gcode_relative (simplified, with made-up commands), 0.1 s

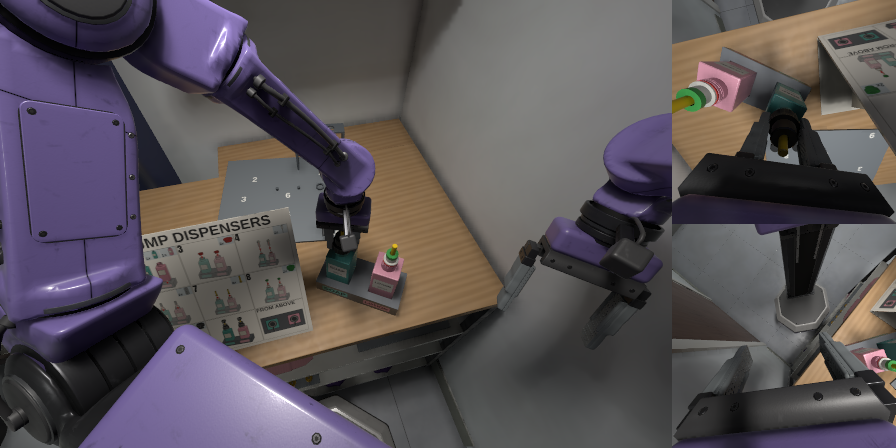R 362 -146 312, -48 0 -88, 0 100 0, 94. L 422 180 170, 0 0 -100, -35 94 0, 39. Base. Head 28 54. Camera 115 34 700, 52 27 -81, 46 -89 0

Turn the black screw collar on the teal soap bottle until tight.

T2 G91 G1 X-0.2 Y-0.1 Z-0.3 A0.0 B-0.1 C-12.5 S29.5
